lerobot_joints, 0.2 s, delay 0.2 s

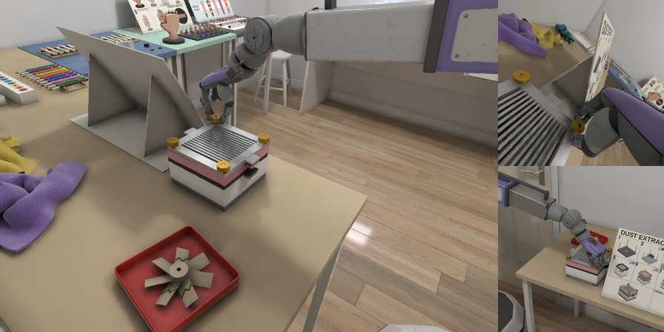R joints 4 80 165 3 -43 -5, 797 -26 879, 0 0 -100, 100 -1 0, 19, tips 15 30 122, 23 63 123, 6 64 123, -9 31 78, -18 32 69. Torso joints 695. Base. Camera 391 517 1216, 40 -71 -58, -85 -52 5
{"j1.pos": 3.6, "j2.pos": 79.7, "j3.pos": 165.2, "j4.pos": 2.9, "j5.pos": -42.5, "j6.pos": -4.7, "grip.pos": 20, "thumb_x.pos": 14.9, "thumb_y.pos": 30.0, "thumb_z.pos": 121.6, "index_x.pos": 23.5, "index_y.pos": 63.0, "index_z.pos": 122.9, "middle_x.pos": 6.2, "middle_y.pos": 64.5, "middle_z.pos": 123.0, "ring_x.pos": -8.6, "ring_y.pos": 31.2, "ring_z.pos": 77.6, "little_x.pos": -17.7, "little_y.pos": 32.1, "little_z.pos": 69.0, "t1.pos": 694.6, "forward.pos": 0.0, "left.pos": 0.0, "turn_left.pos": 0.0}

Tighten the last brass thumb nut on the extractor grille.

{"j1.pos": -2.2, "j2.pos": 79.9, "j3.pos": 177.2, "j4.pos": -26.9, "j5.pos": -52.3, "j6.pos": 47.8, "grip.pos": 3, "thumb_x.pos": 16.8, "thumb_y.pos": 46.0, "thumb_z.pos": 116.1, "index_x.pos": 22.5, "index_y.pos": 53.4, "index_z.pos": 120.7, "middle_x.pos": 6.3, "middle_y.pos": 55.9, "middle_z.pos": 119.7, "ring_x.pos": -8.2, "ring_y.pos": 29.6, "ring_z.pos": 71.0, "little_x.pos": -16.2, "little_y.pos": 31.3, "little_z.pos": 62.1, "t1.pos": 694.6, "forward.pos": 0.0, "left.pos": 0.0, "turn_left.pos": 0.0}
